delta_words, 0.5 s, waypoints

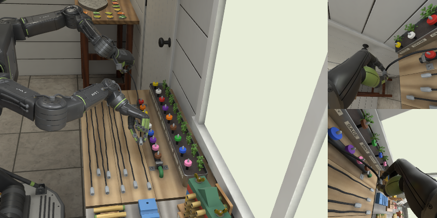R -14 821 1100, 18 81 -56, 98 -17 7, 1, tips 14 35 124, 16 58 126, 6 44 65, -9 41 57, -21 41 52. L -114 772 1563, -5 90 43, -82 20 -54, 2, tips 15 -35 124, 16 -60 125, 6 -45 63, -10 -43 56, -22 -42 51. Base. Camera 936, 5 53 85, 100 -9 0

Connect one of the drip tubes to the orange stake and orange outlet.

R right 20 up 65 away 83 tipaway 31 cw 18 tipright 10 close 1t502520493i503479491m500501498r499501499l500501499 L right 8 up 23 near 16 tipnear 19 ccw 14 tipright 19 close 2t501493498i501507498m500500501r500500500l500500500 B500500500
